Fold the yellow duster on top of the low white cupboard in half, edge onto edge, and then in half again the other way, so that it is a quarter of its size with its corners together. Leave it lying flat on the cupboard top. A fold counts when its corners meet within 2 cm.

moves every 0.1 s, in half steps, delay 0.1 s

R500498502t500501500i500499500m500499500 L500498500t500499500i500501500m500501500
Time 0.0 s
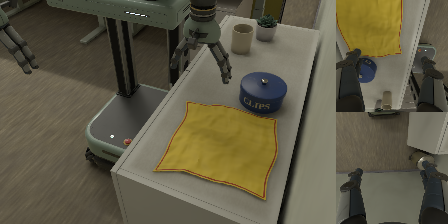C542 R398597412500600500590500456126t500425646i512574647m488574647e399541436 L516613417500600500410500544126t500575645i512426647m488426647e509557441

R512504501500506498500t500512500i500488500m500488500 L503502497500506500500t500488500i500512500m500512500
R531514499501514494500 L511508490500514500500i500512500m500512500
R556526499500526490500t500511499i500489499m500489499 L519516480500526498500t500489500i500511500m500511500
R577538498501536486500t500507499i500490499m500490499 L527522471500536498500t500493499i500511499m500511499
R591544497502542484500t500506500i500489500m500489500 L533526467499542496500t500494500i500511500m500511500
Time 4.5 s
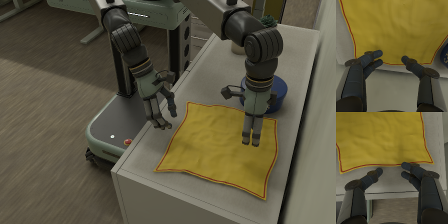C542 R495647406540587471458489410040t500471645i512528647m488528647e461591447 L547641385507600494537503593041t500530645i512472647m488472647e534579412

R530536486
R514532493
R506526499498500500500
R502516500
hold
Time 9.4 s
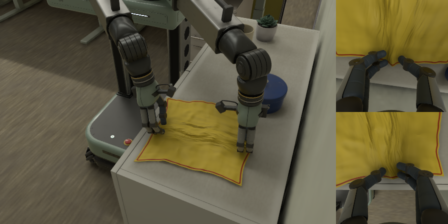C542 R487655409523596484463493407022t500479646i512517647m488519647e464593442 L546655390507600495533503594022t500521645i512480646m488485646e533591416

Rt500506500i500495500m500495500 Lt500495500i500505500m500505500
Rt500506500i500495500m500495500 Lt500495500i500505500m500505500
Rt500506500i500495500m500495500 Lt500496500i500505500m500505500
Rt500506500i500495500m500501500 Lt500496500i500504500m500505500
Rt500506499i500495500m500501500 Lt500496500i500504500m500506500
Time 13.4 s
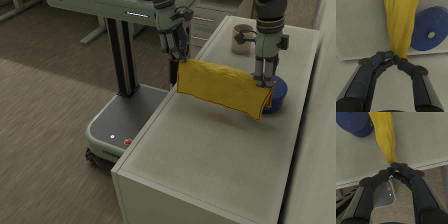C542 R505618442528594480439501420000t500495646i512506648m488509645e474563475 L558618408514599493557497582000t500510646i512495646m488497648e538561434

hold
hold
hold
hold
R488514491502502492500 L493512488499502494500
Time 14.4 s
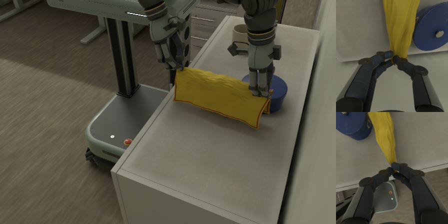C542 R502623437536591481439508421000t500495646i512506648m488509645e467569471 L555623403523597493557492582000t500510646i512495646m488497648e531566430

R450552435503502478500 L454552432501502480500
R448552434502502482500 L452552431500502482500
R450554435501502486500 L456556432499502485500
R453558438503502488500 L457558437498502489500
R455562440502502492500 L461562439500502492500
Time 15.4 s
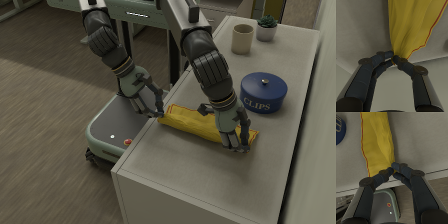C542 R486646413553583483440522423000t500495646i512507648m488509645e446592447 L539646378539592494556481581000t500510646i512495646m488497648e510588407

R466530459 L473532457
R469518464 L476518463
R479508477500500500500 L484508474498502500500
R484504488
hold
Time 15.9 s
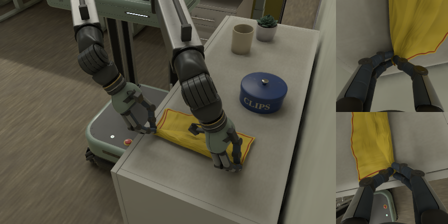C542 R481652405553583483440523423000t500495646i512507648m488509645e442598439 L534653370540592494556481581000t500510646i512495646m488497648e506594399

hold
hold
R492500498t500511495 L499500496t500488495i500505498m500511495
R491500496t500504497i500494496m500499500 L497498493t500494497i500500499m500504497
R488498491t500492499i500506498m500507501 L496498491t500504499i500491501m500491499
R486496489t500483500i500513499m500511502 L495494488t500512500i500485501m500483499
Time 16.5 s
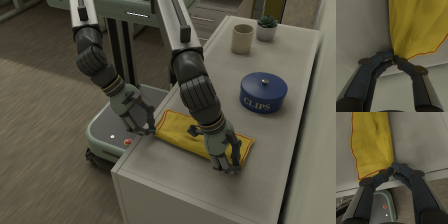C542 R480652404554583483440523423000t500495646i512507648m488509645e442598438 L533653369540592493556481580000t500510646i512495646m488497648e505594398

R486494489t500483500i500515499m500511501 L491494488t500514500i500485501m500482499
R490488489t500493501i500506500m500503501 L488488489t500505501i500495501m500492500
R489472495t500488500i500512500m500511500 L492472492t500511500i500488500m500487500
R487452501500498500500 L494452499500498500500t500506500i500494500m500493500
R481440510497488503500i500509500 L494438509497488503500t500514500i500485500m500485500
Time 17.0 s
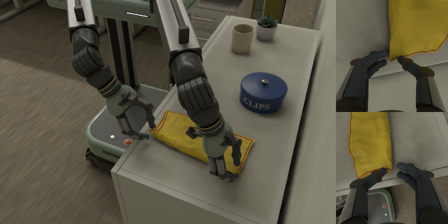C542 R478651402553583484440523423024t500479646i512519647m488520647e440597436 L532651367540591493556481580024t500521646i512480647m488480646e504593396

R478438515496478507500 L491436522494476509500
R475448517493466513500 L488448532490466514500
R475462519492460515500 L489462538490460518500
R477476517490456516500 L488476540489456520500m500499500
R479484518490454516500 L488482540489456520500
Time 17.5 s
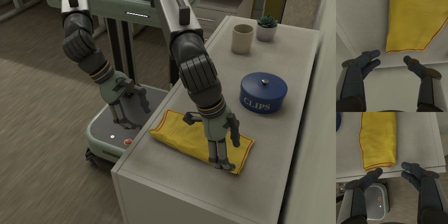C542 R474641405551585489452517414041t500470645i512528647m488528646e438586436 L531641371535594495544488589051t500535646i512466647m488466646e505583399

R482490516490454516500 L489486538489454520500
R482492516490454516500 L489490538489454520500
R482492514490454516500 L489492538489454520500
R482492514492454517500 L487492538490456518500
R482492514492454517500 L489490538488456518500
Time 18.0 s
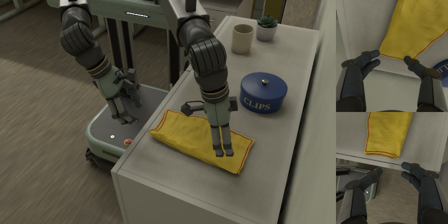C542 R470639408543590498480507402041t500470645i512528647m488528646e438582434 L528639379523597497515500599052t500535646i512466647m488466646e510579405

R482492516492454517500 L489490538488456518500
R482492516490454516500 L489492538487454520500
R484492517490454516500 L487492536489454520500
R484492517490454516500 L489492537489454520500
R484492515490454516500 L489492537489456520500
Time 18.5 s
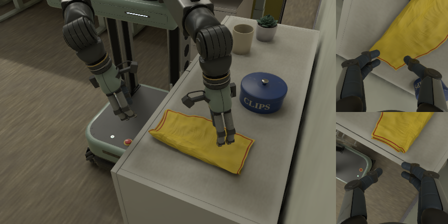C542 R466638411532595504512500401041t500470645i512528647m488528646e441579433 L526638386511599494483508598052t500535646i512466647m488466646e513577414

R484492515490454516500 L489492538489456520500
R482492514490454516500 L487492538489456520500
R482492516492454517500 L488492540489454520500
R481494518492454517500 L486492540487454520500
R483494519492454517500 L486492540487454520500
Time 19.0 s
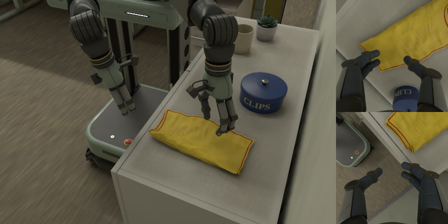C542 R463637414520598505543496410041t500470645i512528647m488528646e444576435 L523637393500599488452511587052t500535646i512466647m488466646e516576425

R483494519490454516500 L488492540487456520500
R481492518490454516500 L488492542489456520500
R479492518490456516500 L486492542489456520500
R480492516490458516500 L486492542490458518500
R484492515492462515500 L487492536490464516500
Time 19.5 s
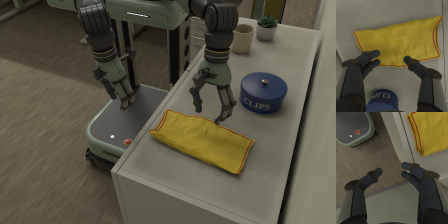C542 R459636417507600503570497428041t500470645i512528647m488528646e448575439 L521635401492597478426509567052t500535646i512466647m488466646e517576438

R489494512 L492494527493476511500
R494496507497486505500
L497498505
L498498501500498500500
hold
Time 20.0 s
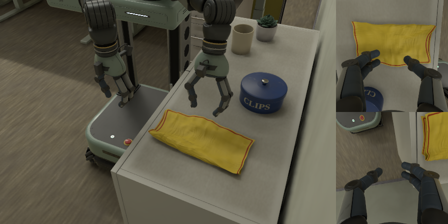C542 R457635419500600500581500442041t500470645i512528647m488528646e449574443 L519635406489595472415506553052t500535646i512466647m488466646e517576447

hold
hold
R500498502500496500500t500494500i500506500m500506500 L496516491509500496500
R500498502498492500500 L492536482518498492500
R501498502499486498500 L487560468529498488500
R501498502499482498500 L486574462534498485500
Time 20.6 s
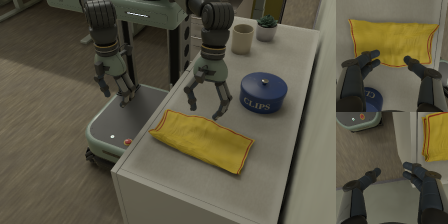C542 R457635419500600499583500444050t500466645i512533647m488533646e450574443 L519638404492597477415505552052t500535646i512466647m488466646e516577444

R503498505499480498500 L486576462536498486500
R503500505496478499500 L487570466532498487500
R503500507496476499500 L489556477521498491500
R504500507494472499500 L495542488512496495500
R506498508495468497500 L496526499505488497500
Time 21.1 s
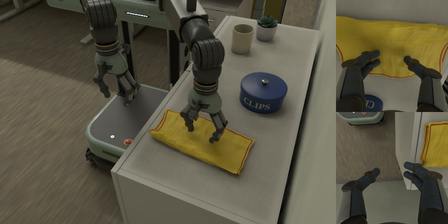C542 R458635420501600498590498457052t500465645i512534647m488534646e450574445 L517652398500600498414501552052t500535646i512466647m488466646e511588424

R508498510495466497500 L495514505502476499500
R508498510495462497500 L494506507500464500500
R508498510495462497500 L492502508500456500500
R510500511495460497500 L493500511500452500500
R510500511495460497500 L491500512500450500500
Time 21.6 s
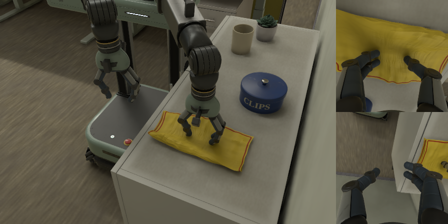C542 R460635422504600495598495481052t500465645i512534647m488534646e449574449 L516655399501600500406501534052t500535646i512466647m488466646e510591423

R511500513495460497500 L491500512500450500500
R511498513495460497500 L490500514500450500500
R511498513495460497500 L488500516500450500500
R512498511495460497500 L488500518500450500500
R512500511495460497500 L485500519500450500500t500501500
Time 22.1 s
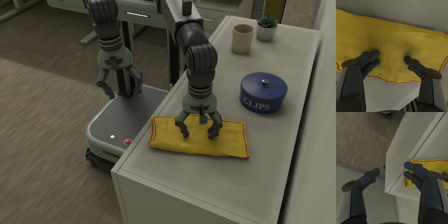C542 R462635424508599493599492509052t500465645i512534647m488534646e449575452 L514655401501600500400501500052t500535646i512466647m488466646e508591425

R511500513493460496500 L485500521500450500500
R511500513493460496500 L484500523500450500500
R511500513494462499500 L481500526500450500500
R511500513494462499500 L481500526500450502500
R513500513495462497500 L479500528500450502500
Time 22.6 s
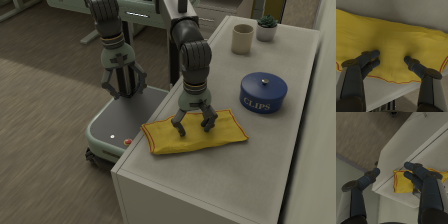C542 R465636426512599491593491536052t500465645i512534647m488534646e449575455 L511655406501600500406501466053t500536646i512466647m488466646e506591429

R513498513495462497500 L481500528500450500500
R511498513495462497500 L479500530500450500500
R512498511495462497500 L478500532500450500500
R512500511495462497500 L478500532500450502500
R513500513495464497500 L478500532500450502500
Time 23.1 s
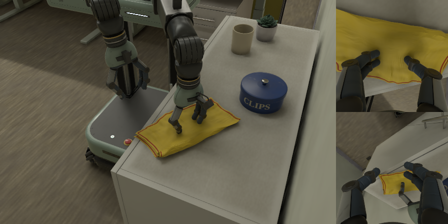C542 R468636429517598492580491560052t500465645i512534647m488534646e449576458 L508655411501600500423501436053t500536646i512466647m488466646e503591435

R513500513495464497500 L476500531500450500500i500499500m500500501
R511500513495464497500 L476500533502448500500
R511500513495464497500 L476500533502450500500
R512500511495466497500 L478498534500450502500i500499499
R514500510494466499500 L481492530500456500500
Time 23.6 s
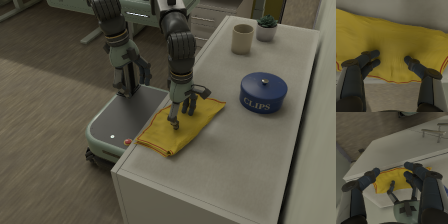C542 R471636431521597493562493578052t500465645i512534647m488534646e450576459 L503655417501600501450502413053t500536646i512466647m488466647e499590441

R521500505496472499500 L487476520500468500500
R529502499496476499500 L498456508i500500501
R546504488499482498500 L514444495501496504500
R560506479499484498500 L529442488504502509500m500500499
R578508467499486498500 L544444480507508514500i500501500
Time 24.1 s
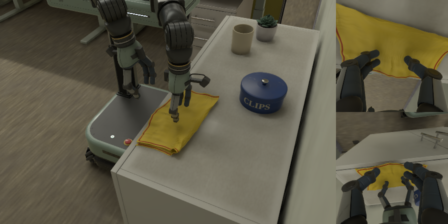C542 R477637431523597494547494588052t500465645i512534647m488534646e453577459 L503649420500600502465501406053t500536646i512465647m488465647e498586444

R587510461498488500500 L553450476510510517500
R585510462498490500500 L553456476511510515500
R571508467 L544466480509508512500
R546504480498496500500 L527476488
L514488495
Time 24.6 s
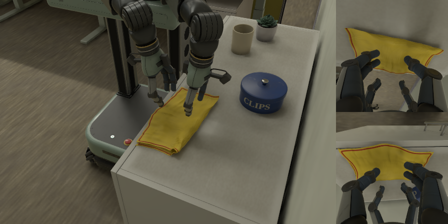C542 R493639424524597495540495591052t500465645i512534647m488534646e467579451 L512640416490599508460503409053t500536646i512466647m488466646e511579436

L504494499
hold
hold
R500514498500504498500 L497514495500504500500
R501532494500508498500 L496532491500508500500
R502554492500512500500 L495554485500514500500
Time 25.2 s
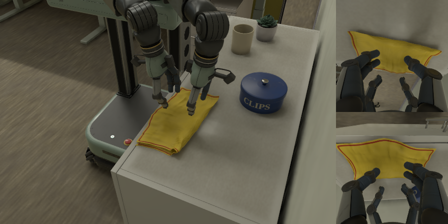C542 R495639424524597495540495592052t500465645i512534647m488534646e469579449 L514640415489599509459504409053t500536646i512466647m488466646e513578434

R502564490500516500500 L494564480500516500500
R502560492500514500500 L496560483500514500500
R501550494500510500500 L496550489500510500500
R501538496500506500500 L497538495
R500530500 L498528500
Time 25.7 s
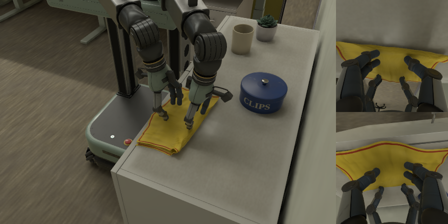C542 R496651422524597493548495588052t500465645i512534647m488534646e470589449 L513651412490599510451504413053t500536646i512466647m488466646e513588430

L498518500
R498508501
hold
R498500500
L500500500500500500500
hold
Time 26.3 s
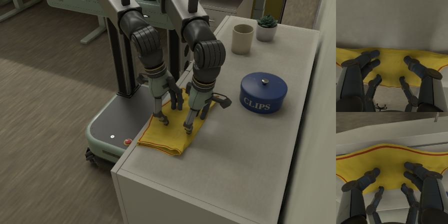C542 R496655422523597493549495587053t500465645i512534647m488534646e470593449 L513655412489599510450503414052t500535645i512466647m488466646e513591430

R498502500
R498504500
Ri500501500
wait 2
L498502500
Rt500504500i500496500m500495500 Lt500495500i500505500m500505500
hold
Rt500505500i500495500 L500504502i500505500
Rt500505500m500495500 Lt500495500i500505500m500505500
Ri500496500m500495500 Lt500495500i500505500m500505500
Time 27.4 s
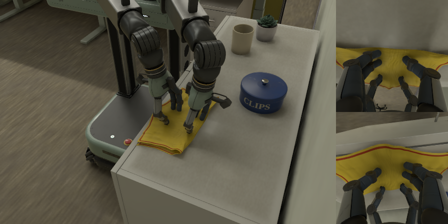C542 R496655422524597493549495587046t500468645i512532646m488530646e470593448 L513655412489599509450503414045t500532645i512469647m488470646e513591430

Rt500505500i500496500m500495500 Li500505500m500505500
Rt500504500i500501500m500495500 Lt500495500i500505500m500505500
Rt500504500m500495500 Lt500495500i500505500m500505500
Rt500504500m500495500 Li500505500m500505500
Rt500504500m500495500 Lt500496500i500505500m500505500
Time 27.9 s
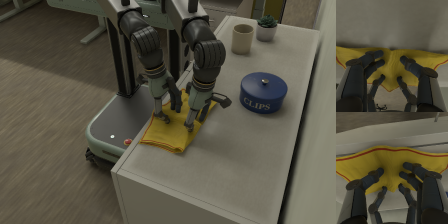C542 R496655422524597493549495587036t500474645i512532646m488523646e470593448 L513655412490599510450503414033t500526645i512474647m488477646e513591430

Rt500504500i500501501m500495500 Lt500496500i500505500m500505500
Rt500504500m500495500 Lt500496500i500505500m500505500
Rt500504500m500495500 Lt500496500i500499500m500505500
Rt500504500m500495500 Lt500496500m500505500
Rt500504500m500495500 Lt500496500m500505500
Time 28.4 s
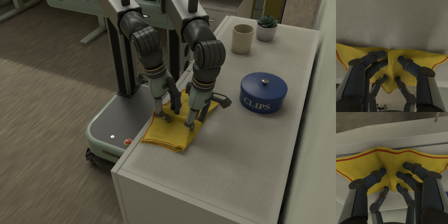C542 R496655422524597493549495587027t500479645i512531646m488516647e470593448 L513655412490599510450503414022t500521645i512478646m488484647e513591430

Rt500504500m500495500 Lt500496501m500505500
Rt500504500m500495500 Lt500502501m500506500
Rt500499501m500495500 Lm500506500
Rt500498500m500494499 Lt500503500m500507499
Rm500494499 Lm500508499
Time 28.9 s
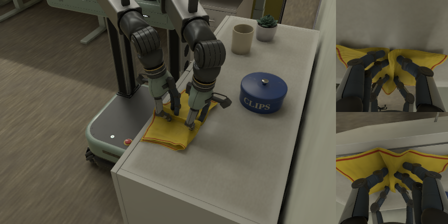C542 R496655422524597493549494587021t500483646i512531646m488511647e470593448 L513655412489599509450503414019t500519645i512477646m488487648e513591430

Rm500494499 Lm500508499
Rm500494499 Lm500508499
Lm500504498
Rm500494499 Lt500496499i500502500m500507497
Rm500494499 Lt500491497i500505499m500509495
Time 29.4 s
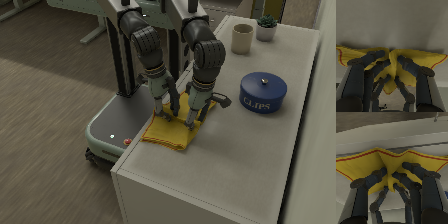C542 R496655422524597493549495587020t500482645i512530646m488507647e470593448 L513655412490599510450503414019t500521645i512478646m488491648e513591430

Ri500501500m500496499 Lt500488496i500507499m500511495
Rt500504499i500497500m500496498
Rt500508497i500494499m500493496 Lm500510496
Rt500511496i500492499m500491495 Li500502500m500509497
Lt500495499i500502500
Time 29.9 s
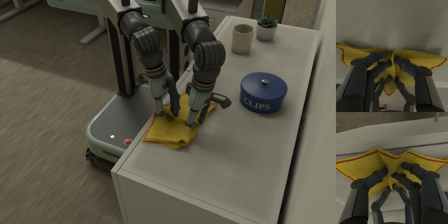C542 R496655422524597493549495587015t500484644i512526645m488505647e470593448 L513655412490599510450503414005t500512643i512485644m488496646e513591430

Rm500491496
Rt500507498i500497500m500490496 Lm500509497
Lt500494498i500502499
Ri500498500
Rt500506498i500498500m500489496 Li500503500m500510496
Ri500498500
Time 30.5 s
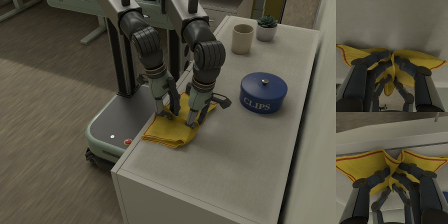C542 R496655422524597493549495587008t500488643i512521645m488505647e470593448 L513655412490599510450503414004t500512643i512486644m488497647e513591430

Ri500498500
Rt500507498i500498500m500488495 Lt500493498
L499500498
R498492500i500498500 L499490498i500503499
R498482501 L500480498
R496468501t500507498i500498500m500487495 L500466498t500493497m500511495
R495456503t500507498i500498500 L502454500t500493497
R495444503 L502442500
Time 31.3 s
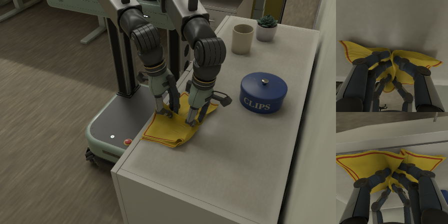C542 R496652422524597493549495587005t500489644i512519645m488504648e470591449 L513652412489599510450503414002t500512644i512488644m488497647e513590430

R495434503t500508497i500498499 L502434500
R496432501i500498499 L502434499
R495438503 L502438499
R495456503t500508497 L502456499
hold
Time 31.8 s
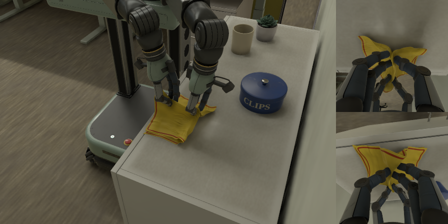C542 R496641422524597492549495587004t500490644i512517644m488504648e470581449 L513641412489599510449503414002t500512644i512488644m488497647e513580430

L500488500
Rm500487494
hold
hold
R491482494498500501500 L498480491498500501500
R487464485493498503500 L494462482493498503500
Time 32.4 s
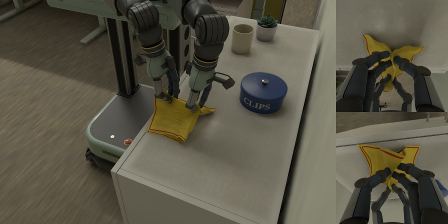C542 R496639422524597493549495587004t500490644i512517644m488504648e470579449 L513639412489599510450503414002t500512644i512488644m488497647e513578430

R482444473488498505500 L488444473488498505500
R476434463486496507500 L484434463486496507500
R469432449482496508500 L477432451482496508500
R463438438475494509500i500498500 L471438440479494509500
R456448426469492509500 L466448428474492512500
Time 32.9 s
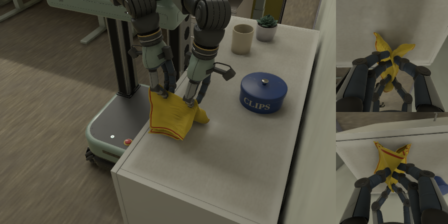C542 R492628415520597485547504588004t500490644i512517644m488504648e469571447 L510628405485599502451494413002t500512644i512488644m488497647e513570428

R452458417467492509500 L461456421474492514500
R451464412465492508500t500508497 L461462415472492516500
R451468412465492508500 L459466414472492514500
R454470423467492509500 L465470424474492512500
R461474437472494506500t500509497 L469474439479494511500
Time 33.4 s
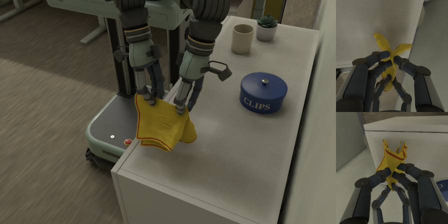C542 R484621398517592465541526587003t500490644i512517645m488504648e465566443 L502620389476596484457474414002t500512644i512488644m488497647e511564424

R473482459481496504500 L481482460486496507500
Rt500509496 L491490479491498504500
Ri500498499
hold
R494496501500500502500
